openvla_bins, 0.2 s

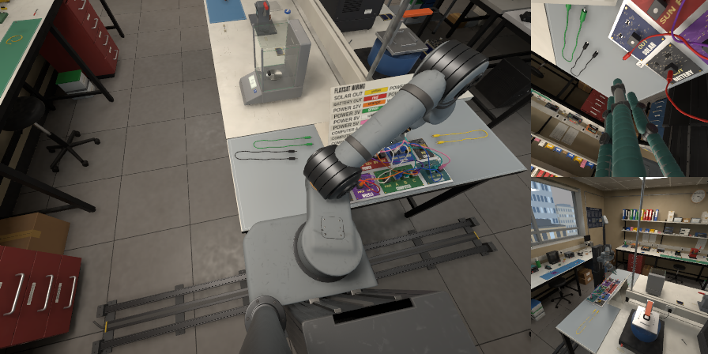R 302 -98 809, -62 34 70, 78 34 53, 27. Base. Camera 1709, 0 -46 -89

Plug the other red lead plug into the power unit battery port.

129 138 159 128 95 122 54 128 128 128
